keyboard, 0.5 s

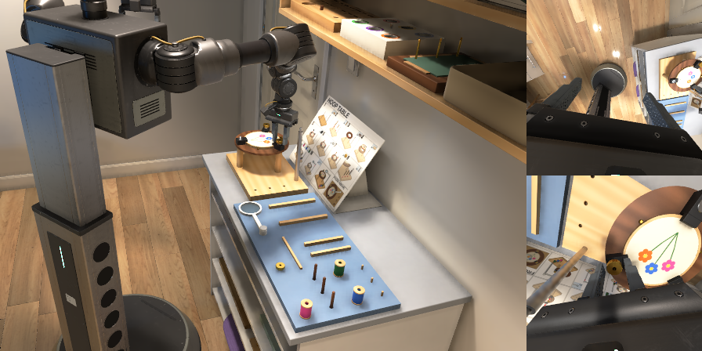R 97 768 1598, 0 100 0, -82 0 57, 35. L -412 431 1725, 0 100 0, 99 0 -13, 110. Base. Camera 930, 2 50 87, 100 -5 0

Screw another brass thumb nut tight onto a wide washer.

R> q59
